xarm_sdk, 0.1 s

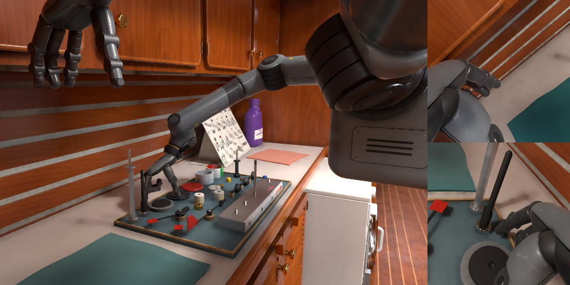R 635 -56 42, -25 17 -95, 59 80 -1, 63, tips 17 -8 123, 28 99 125, 6 44 75, -13 40 67. L 427 336 396, 0 0 -100, -100 0 0, 96, tips 17 13 122, 29 -106 123, 6 -107 125, -18 -107 121. Base. Camera 48 630 390, 49 -85 -20, -87 -50 -1
right.set_servo_cartesian([635.4, -56.1, 41.5, -179.4, -17.4, 143.4])
right.set_gripper_position(555)
right.move_thumb(17.0, -7.8, 123.2)
right.move_index(28.3, 98.7, 125.4)
right.move_middle(5.6, 44.0, 75.3)
right.move_ring(-13.1, 40.3, 66.5)
left.set_servo_cartesian([427.2, 335.5, 396.5, -179.7, -0.2, -90.0])
left.set_gripper_position(850)
left.move_thumb(16.9, 12.6, 122.0)
left.move_index(29.1, -106.0, 123.5)
left.move_middle(5.6, -106.9, 124.6)
left.move_ring(-18.0, -107.0, 121.0)
base.move(0.0, 0.0, 0.0)

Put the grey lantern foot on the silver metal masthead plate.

right.set_servo_cartesian([637.2, -57.5, 26.3, -179.5, -17.4, 143.4])
right.set_gripper_position(543)
right.move_thumb(17.0, -6.2, 124.1)
right.move_index(28.0, 99.0, 125.5)
right.move_middle(5.6, 44.0, 75.2)
right.move_ring(-12.9, 40.3, 66.5)
left.set_servo_cartesian([428.2, 334.5, 397.0, -179.7, -0.2, -90.0])
base.move(0.1, 0.0, 0.0)
